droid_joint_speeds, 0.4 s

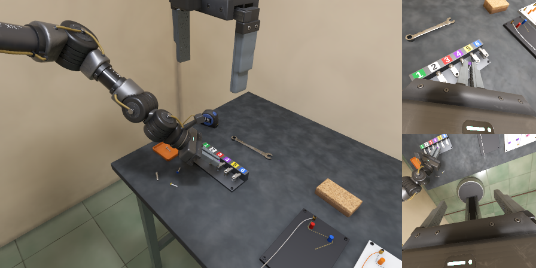R joints 153 1 -137 108 -28 49 -163, 451 -70 1278, 0 0 -100, 0 -100 0, 110. L joints 68 29 -116 86 2 -23 87, 631 99 862, 60 -49 -63, -64 -77 -1, 7. Torso joints 836. Camera 238 -327 1420, 49 62 -62, 79 -61 1

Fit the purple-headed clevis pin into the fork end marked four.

[0.00, 0.00, 0.00, 0.00, 0.00, 0.00, 0.00, 0.00, -0.02, -0.01, 0.00, -0.03, 0.01, 0.01, -0.01, 1.00, 0.000]
